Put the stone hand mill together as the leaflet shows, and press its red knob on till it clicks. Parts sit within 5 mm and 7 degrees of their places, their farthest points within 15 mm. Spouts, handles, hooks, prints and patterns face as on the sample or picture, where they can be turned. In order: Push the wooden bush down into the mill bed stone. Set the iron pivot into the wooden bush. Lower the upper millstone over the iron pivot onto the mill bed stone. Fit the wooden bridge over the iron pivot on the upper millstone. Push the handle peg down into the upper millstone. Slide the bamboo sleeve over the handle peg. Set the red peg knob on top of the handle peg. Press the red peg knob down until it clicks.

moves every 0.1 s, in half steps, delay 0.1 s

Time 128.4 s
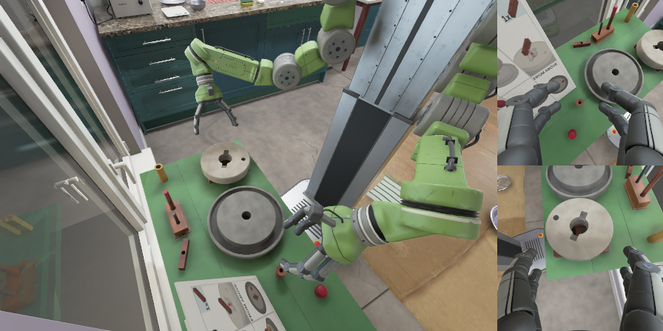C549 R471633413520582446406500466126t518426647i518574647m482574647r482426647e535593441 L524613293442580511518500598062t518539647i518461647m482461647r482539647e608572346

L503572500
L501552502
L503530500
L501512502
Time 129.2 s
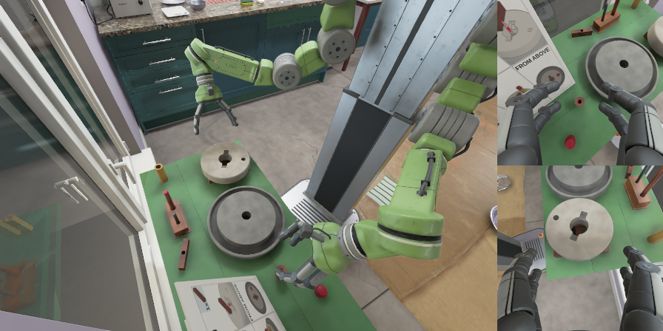C549 R471633413520582446406500466126t518426647i518574647m482574647r482426647e535593441 L524627293441580511518500598062t518539647i518461647m482461647r482539647e609578347

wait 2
L503498500
R504498502
L506498501
hold
L503498500
hold
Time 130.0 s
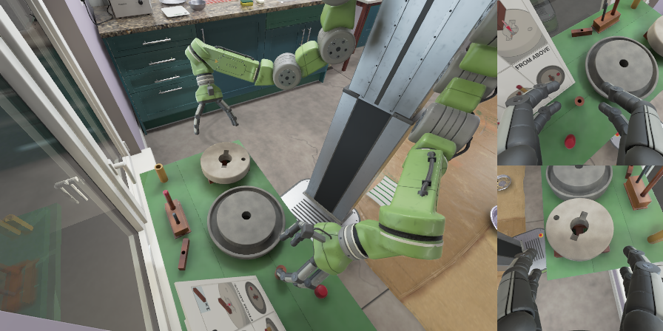C549 R471633414519582446406500466126t518426647i518574647m482574647r482426647e535593441 L524627293441580511518500598062t518539647i518461647m482461647r482539647e609578347

L501500502
R503508500e497510500 L501510502e499510498
R503524500e497526500 L503526500e499526498
R503542500e499540498 L503542500e499540498
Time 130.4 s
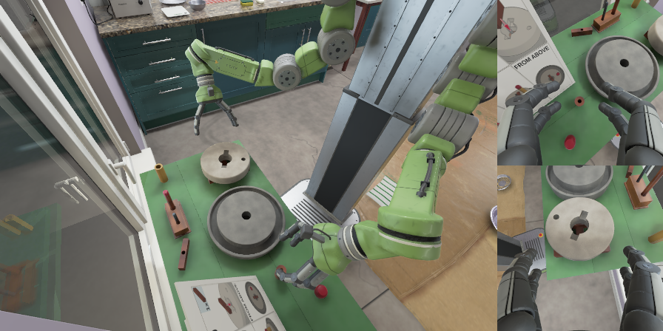C549 R472636414520582446406500466126t518426647i518574647m482574647r482426647e535596441 L524630293441580511518500598062t518539647i518461647m482461647r482539647e609581347

R500550500e499548498 L500550500e499546498
R500552500e499550498 L500552500e499548498
R501546502e500548500 L503546500e500548500
R503544500e500546500 L503542500e500546500
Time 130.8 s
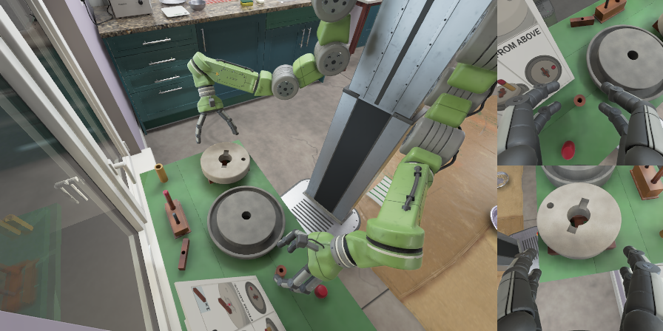C549 R471646413520582446406500466126t518426647i518574647m482574647r482426647e535603441 L524640293441580511518500598062t518539647i518461647m482461647r482539647e609588347

R503534500e500540500 L503534500e499542498
R503520500e497528500 L501520502e499530498
hold
hold
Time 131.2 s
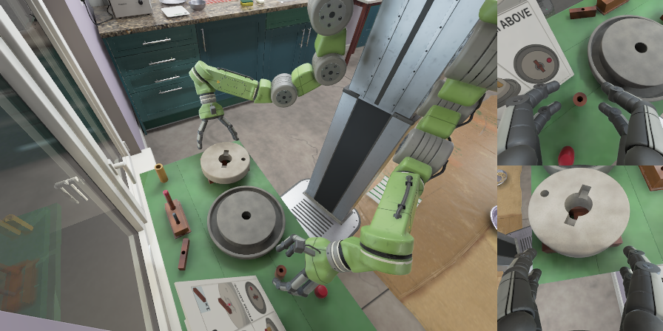C549 R471652413520582446406500466126t518426647i518574647m482574647r482426647e535612441 L524646293441580510518500598062t518539647i518461647m482461647r482539647e609597347

hold
hold
L503500500
L500502500t500494500i500506500m500506500r500494500
L497508502t500489500i500511500m500511500r500489500
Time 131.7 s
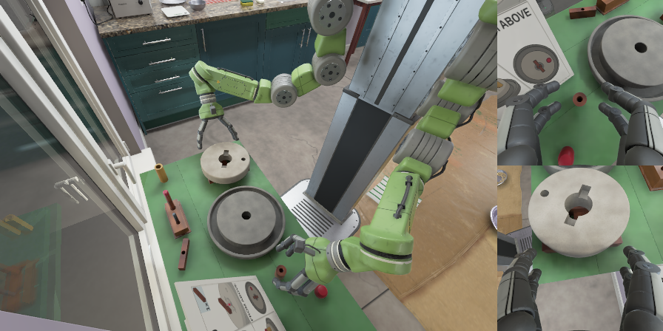C549 R471652413520582446406500466126t518426647i518574647m482574647r482426647e535612441 L524646293441580511518500598061t518539647i518461647m482461647r482539647e609597347

L492518503499500498500t500488500i500512500m500512500r500488500
L487526503t500488500i500513500m500513500r500487500
L487528503t500488500i500513500m500513500r500487500
L493522500t500491497i500513496m500513496r500487496
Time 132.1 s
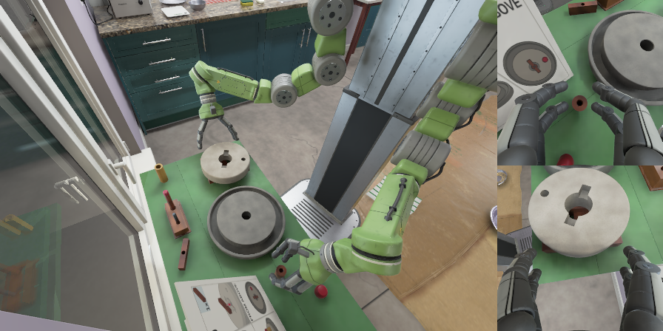C549 R471652413520582446406500466126t518426647i518574647m482574647r482426647e535612441 L521651294442581510518500598028t518522647i518478647m482478647r482522647e608598346

L498514501t500498500i500502500m500502500r500498500
Lt500496499i500506498m500507498r500493498
Lt500486495i500519492m500523491r500477491
Lt500475488i500534481m500537480r500463480
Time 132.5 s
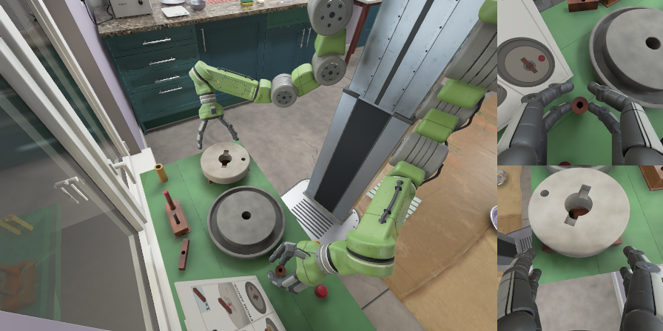C549 R471652413520582446406500466126t518426647i518574647m482574647r482426647e535612441 L521653294442581510518500598008t518513644i518489644m482481646r482519646e607599346

Lm500537479r500463479
Lt500510505i500486507m500501501r500499501
Lt500511504i500485507
L503500500m500501501r500499501
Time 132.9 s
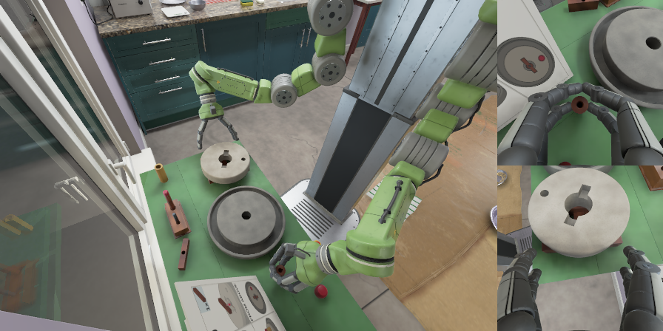C549 R471652413520582446406500466126t518426647i518574647m482574647r482426647e535612441 L521653294442581510518500598002t518511644i518493643m482481647r482519647e607599346

Li500493502
Lm500503499
Lm500504499r500497499
Lt500500501r500496499
